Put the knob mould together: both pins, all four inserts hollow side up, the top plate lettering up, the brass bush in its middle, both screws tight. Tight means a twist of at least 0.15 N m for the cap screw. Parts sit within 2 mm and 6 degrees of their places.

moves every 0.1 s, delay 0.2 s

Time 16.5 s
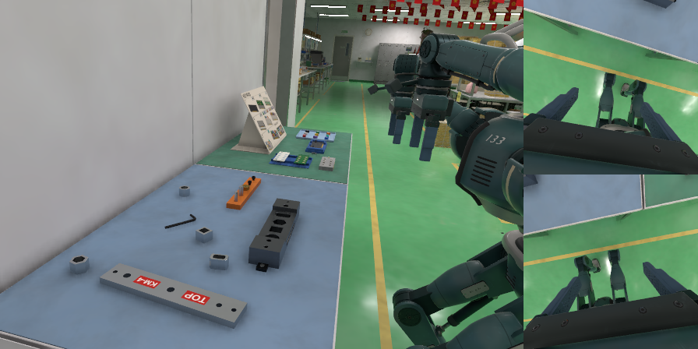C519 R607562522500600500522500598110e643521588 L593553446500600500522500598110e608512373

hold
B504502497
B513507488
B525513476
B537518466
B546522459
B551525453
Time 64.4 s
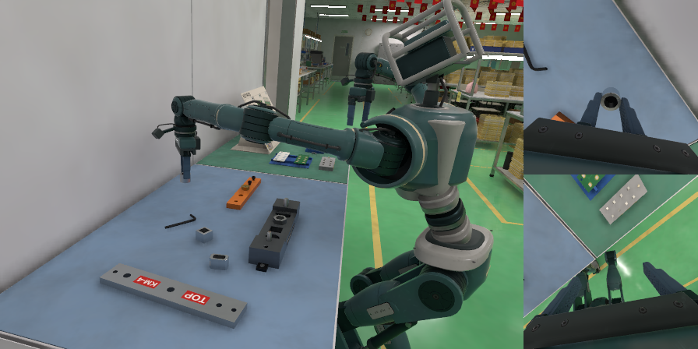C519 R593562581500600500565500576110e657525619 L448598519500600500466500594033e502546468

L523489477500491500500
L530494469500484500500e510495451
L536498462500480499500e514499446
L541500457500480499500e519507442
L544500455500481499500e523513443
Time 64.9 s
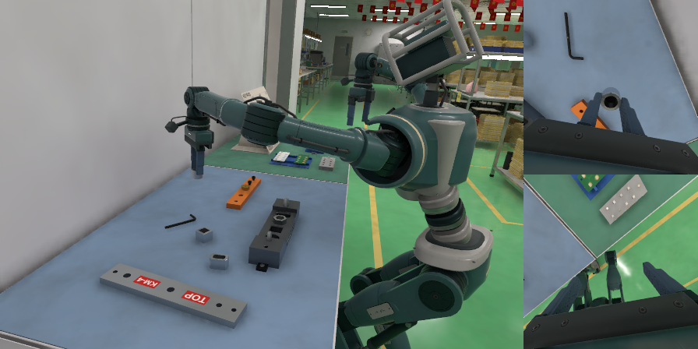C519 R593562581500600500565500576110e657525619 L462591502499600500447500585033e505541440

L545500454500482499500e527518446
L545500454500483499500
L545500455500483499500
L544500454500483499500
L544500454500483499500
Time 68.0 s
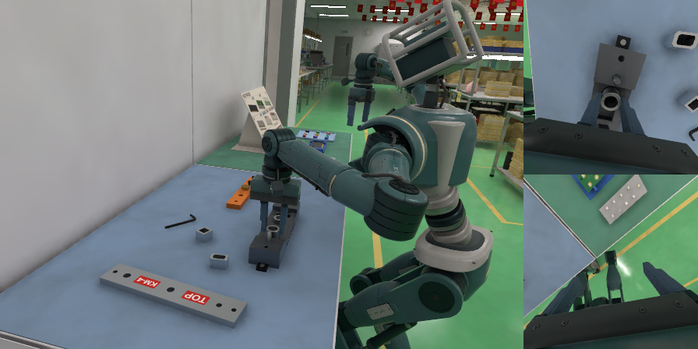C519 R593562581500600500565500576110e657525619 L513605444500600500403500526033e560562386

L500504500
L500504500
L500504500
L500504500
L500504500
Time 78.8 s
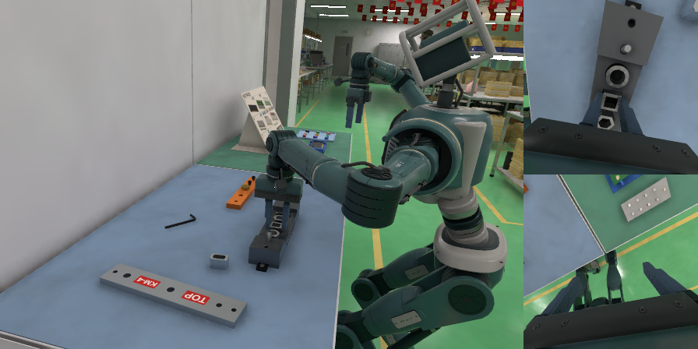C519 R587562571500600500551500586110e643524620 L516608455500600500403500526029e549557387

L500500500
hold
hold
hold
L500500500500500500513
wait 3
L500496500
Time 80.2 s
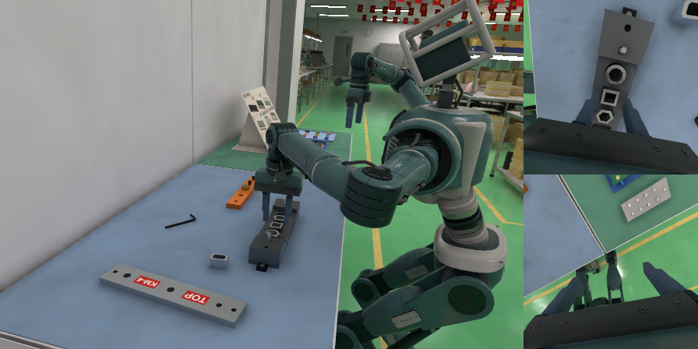C519 R587562571500600500551500586110e643524619 L515602454500600500403500526042e549557387

L466495463500497500508
L461500457500496500500
L460501455499496500506
L464502459499496500500
L471507467
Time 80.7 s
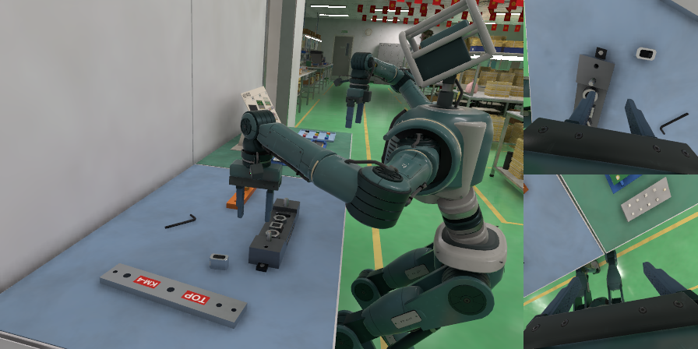C519 R587562571500600500551500586110e643524620 L499595438500600501402500521054e551556386

L478517476499499501500
L486524485
L493524493
L498518497
L500510499
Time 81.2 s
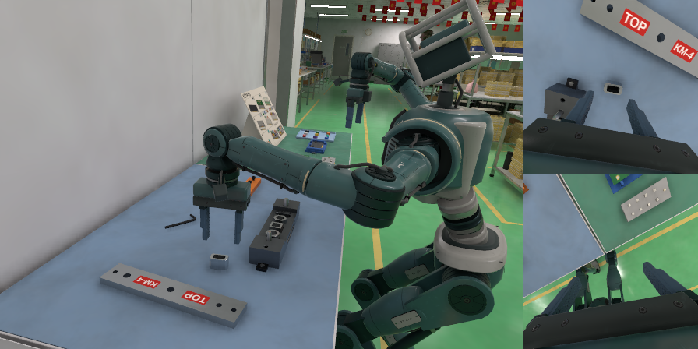C519 R587562571500600500551500586110e643524620 L484601423501600500402500517060e550557387

hold
hold
hold
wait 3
L500504501
L500507501500499500500
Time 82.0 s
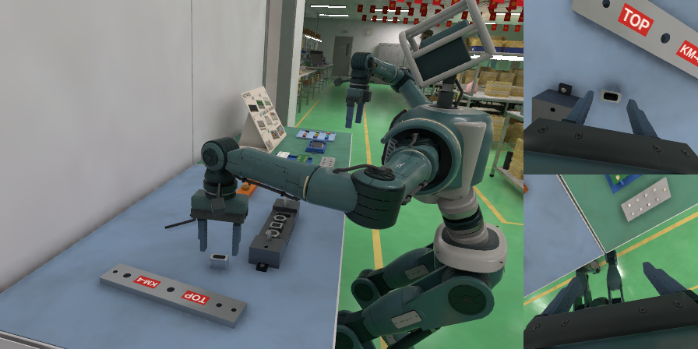C519 R587562571500600500551500586110e643524620 L484607422500600500402500517060e550557386

L500509500
L500510500500499500500
L500508500
L500505500500499500460
L500503500500499500460
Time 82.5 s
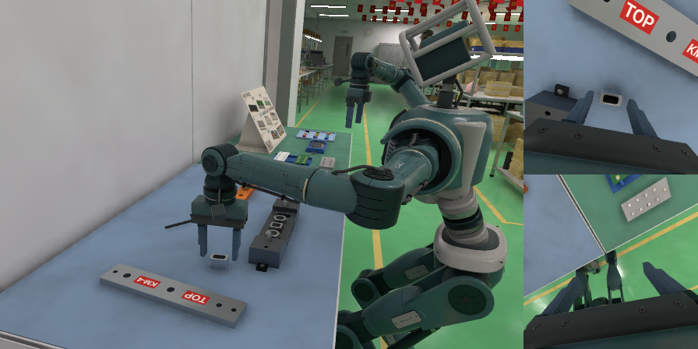C519 R587562571500600500551500586110e643524619 L484610422500600500401500516060e550558386

L500502500500500500460
L500501500500500500460
L500500500500500500490
L500500500500500500490
L500500500500500500490
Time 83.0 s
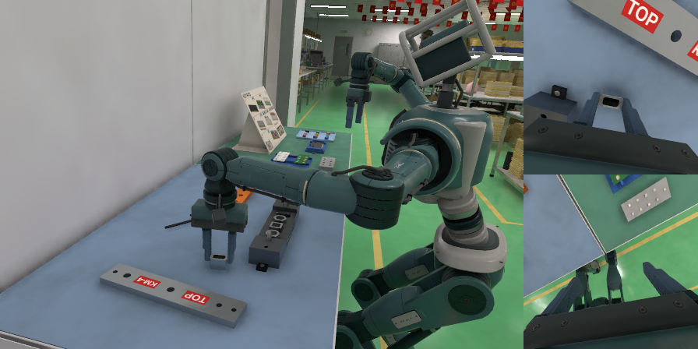C519 R587562571500600500551500586110e643524619 L484612422500600500401500515040e550558386

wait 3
L500487500
L501474501
L503469504
L504469508
L508472513
L512476519
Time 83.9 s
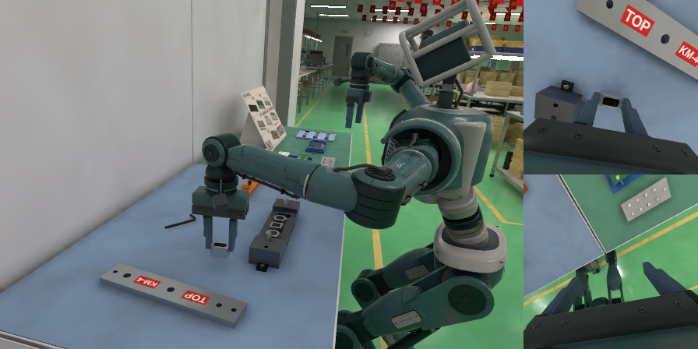C519 R587562571500600500551500586110e643524619 L484603423500600500401500515039e550557387

L516482526501501500500
L520488532501502500500
L526494540500503500500
L531498549500504500500
Re500500500 L533500553500503500500e486498510
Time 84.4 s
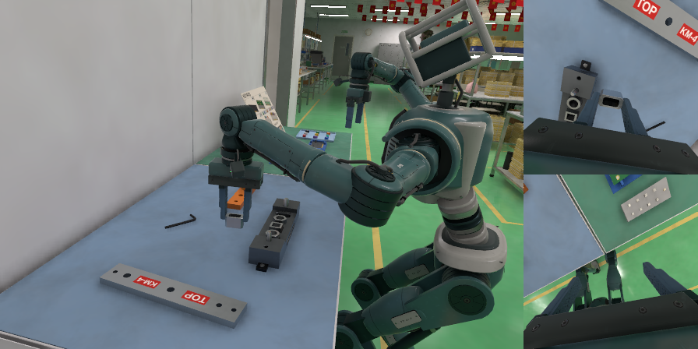C519 R587562571500600500551500586110e643524619 L492591434500600500401500517039e549557388

L534500554501503499500
L532499552501503499500
L530501547500503499500
L524503538500502500500
L518507529501502500500
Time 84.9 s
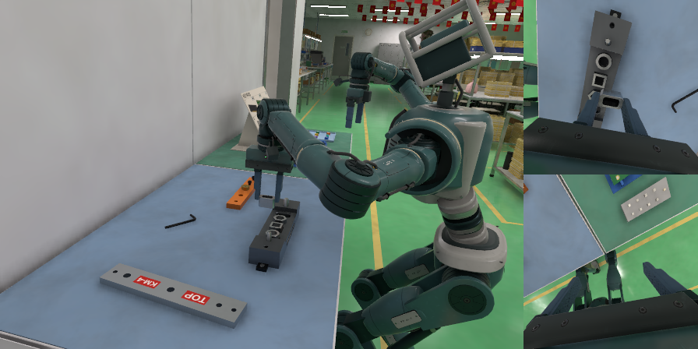C519 R587562571500600500551500586110e643524620 L512591462500600500403500523039e540556395

L513514520
L508521513
L504522507
L502519503
L501511501
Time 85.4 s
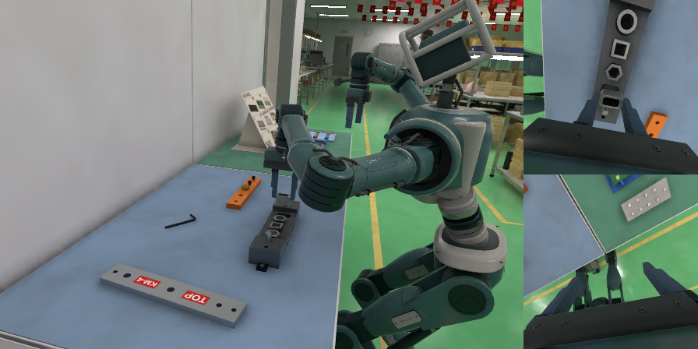C519 R587562571500600500551500586110e643524620 L522597476500600500403500526039e533558403

L500504500
hold
hold
hold
hold
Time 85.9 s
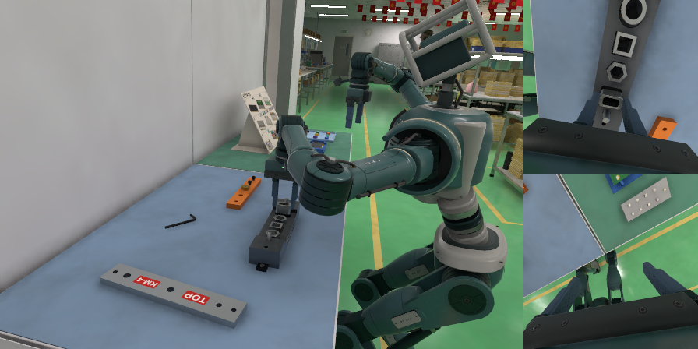C519 R587562571500600500551500586110e643524620 L522603476500600500403500526039e533560402

hold
L500501500500501500500
L499503499500502500500
L500505499
L500505500
L500504500
L500504500
L500504500
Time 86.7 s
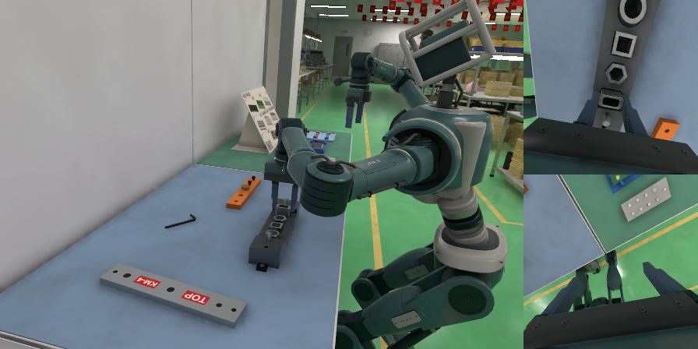C519 R587562571500600500551500586110e643524620 L522605476500600500404500527039e533560402

L500504500
L500504500
L500504500
L500504500
L500504500
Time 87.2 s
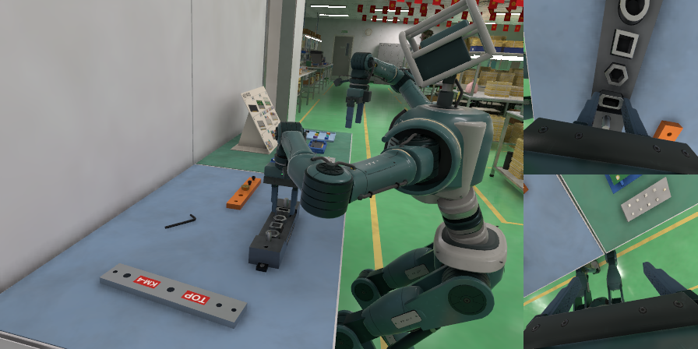C519 R587562571500600500551500586110e643524620 L522607476500600500404500527039e534561402

L500504500
L500504500500501500500
hold
hold
L500500500500500500500
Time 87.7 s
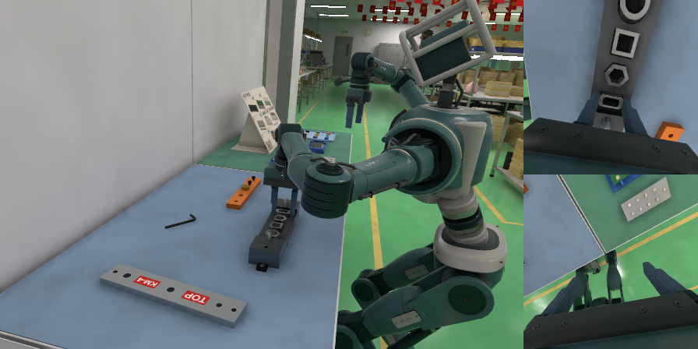C519 R587562571500600500551500586110e643524620 L522608476500600500404500528039e534561402

hold
hold
hold
L500500500500500500513
hold
hold
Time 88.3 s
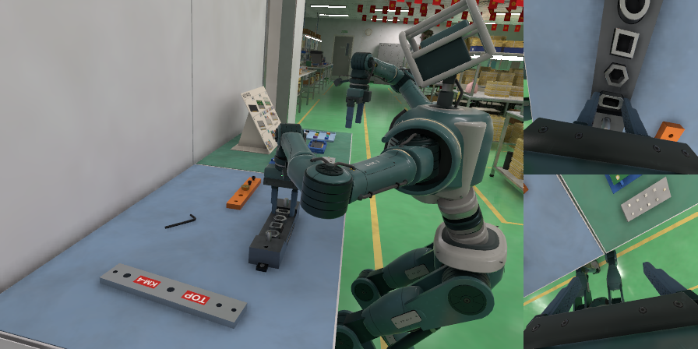C519 R587562571500600500551500586110e643524620 L522608476500600500404500528039e534561402

hold
L500496500
L500486500
L497476497
L493473490
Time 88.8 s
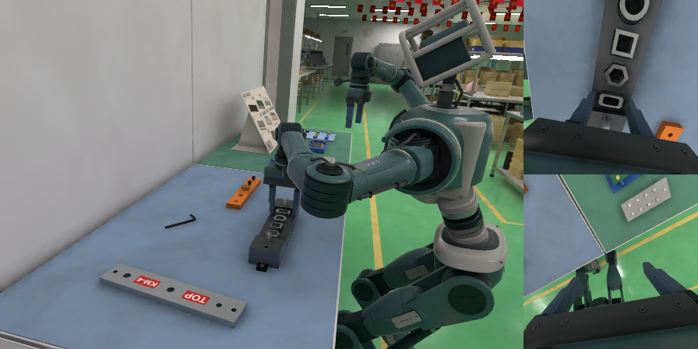C519 R587562571500600500551500586110e643524620 L522606476500600500404500528052e533561402

L489477483500496500503
L486486478500487500500
L481494471500480500503
L473498460500476500500
L468500452500475500503
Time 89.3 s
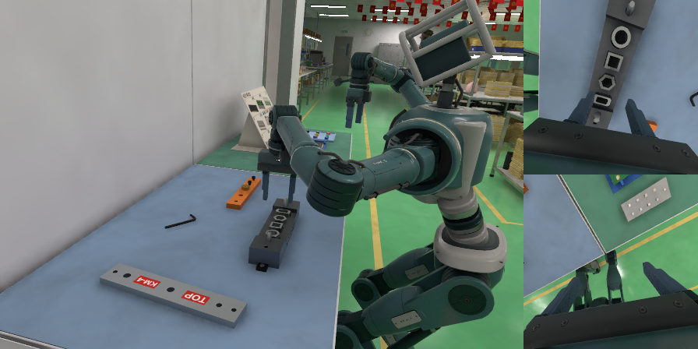C519 R587562571500600500551500586110e643524620 L516595468500600500401500515058e536558399

L466500449499474500500
L465500448499473501503
L465500448499473501500
L466500448499474500504
L465500448499474500500
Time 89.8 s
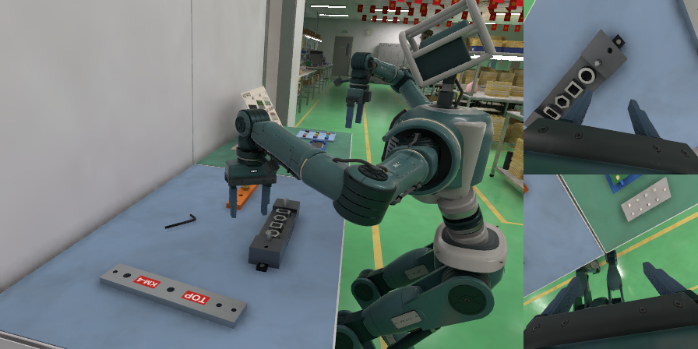C519 R587562571500600500551500586110e643524620 L497595442500600500406500466064e547557389

L465500448500474501503
L465500449500474501500
L467500452499473501504
L471501459498471501500
Re500500500 L476502467499474501500e485498512
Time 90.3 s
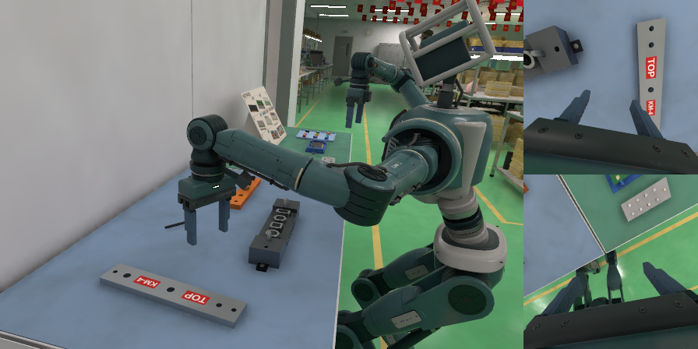C519 R587562571500600500551500586110e643524620 L476595414500600501435501424075e546557389

L480507473499484501500
L483514478499493501500
L488523484
L492527490
L496524496
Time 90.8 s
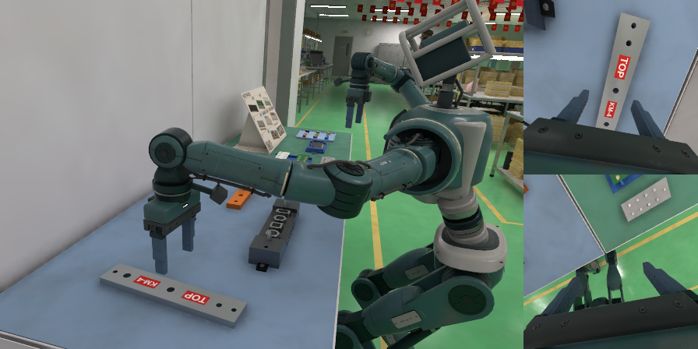C519 R587562571500600500551500586110e643524620 L464600398500600501463500407075e539557396

L498518500
L499509501
L500503500
hold
hold
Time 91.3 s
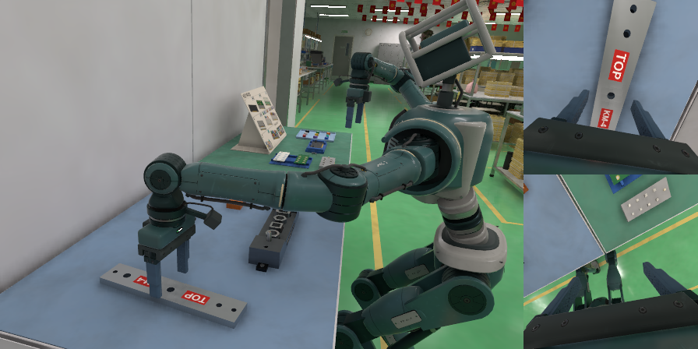C519 R587562571500600500551500586110e643524620 L463609397500600500462500407075e538560397

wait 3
L500503501
L500507501
L500510500
L500510500
L500508500
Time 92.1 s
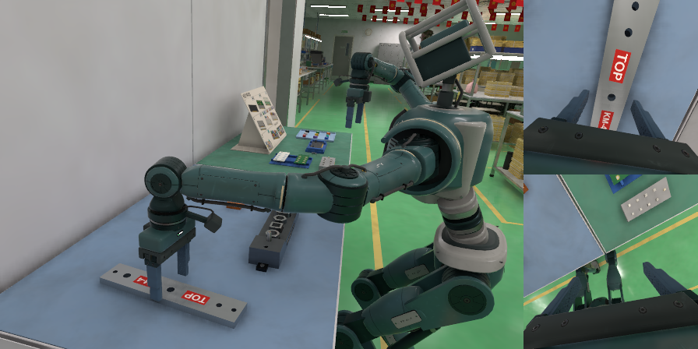C519 R587562571500600500551500586110e643524619 L463612397500600500462500407075e538560396

L500505500500500499460
L500503500500500499460
L500502501500500500460
L500501500500500500460
L500500500500500500460
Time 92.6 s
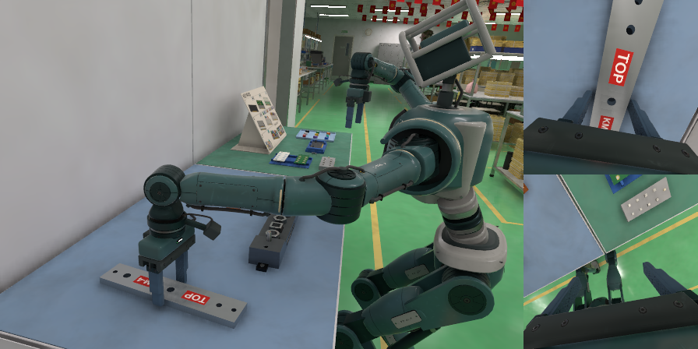C519 R587562571500600500551500586110e643524619 L463615397500600500462500407060e538561397

L500500500500500500490
L500500500500500500490
L500500500500500500490
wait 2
L500488500
L501475501
L501466502
L502464503
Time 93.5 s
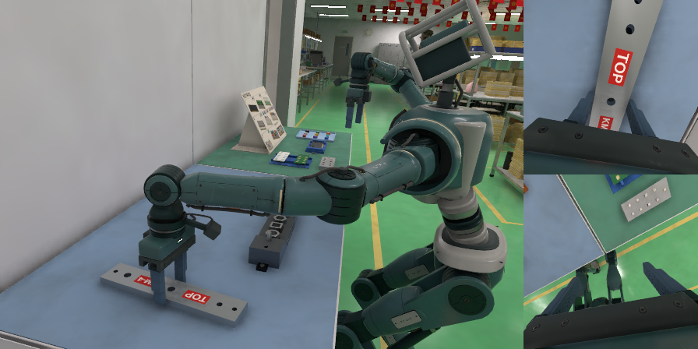C519 R587562571500600500551500586110e643524620 L463614397501600500463500407056e538561397

L505468508
L510473513500501500500
L513481516500506500500
L515489518501512500500
L520494525501520500500
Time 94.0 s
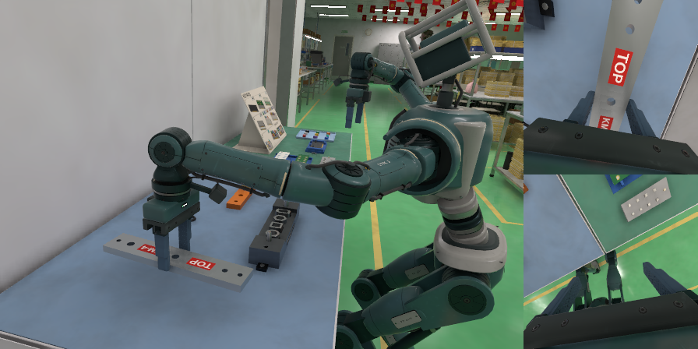C519 R587562571500600500551500586110e643524619 L465597400500600499462500408056e539557396

L526497533500527500500
L532498541500530500500
L536498547500531499500
L538498550501531499500
L539498550501530499500
